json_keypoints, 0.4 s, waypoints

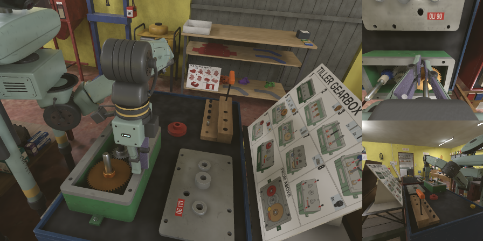R 504 -298 102, 0 0 -100, -24 -97 0, 7. Base. Camera 558 -651 480, 9 81 -58, 100 -7 6
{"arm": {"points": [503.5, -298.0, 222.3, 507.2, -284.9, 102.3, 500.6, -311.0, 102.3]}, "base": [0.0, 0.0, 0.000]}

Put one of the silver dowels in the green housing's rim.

{"arm": {"points": [503.7, -297.8, 217.3, 508.7, -279.0, 97.3, 499.2, -316.9, 97.3]}, "base": [0.0, 0.1, 0.000]}
